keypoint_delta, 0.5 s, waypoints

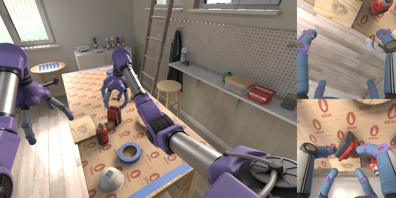R -203 468 696, -25 97 -1, -37 -10 -92, 78, tips 0 -49 179, 49 0 179, 0 49 178, -49 0 178. L -452 412 468, 0 100 0, 97 0 24, 195, tips 0 110 179, 110 0 179, 0 -110 179, -110 0 179. Camera 1551, 0 54 84, 100 0 0

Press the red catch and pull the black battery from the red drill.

R504502520520516453464476487t500500500i500500500m500500500r500500500 L500500500
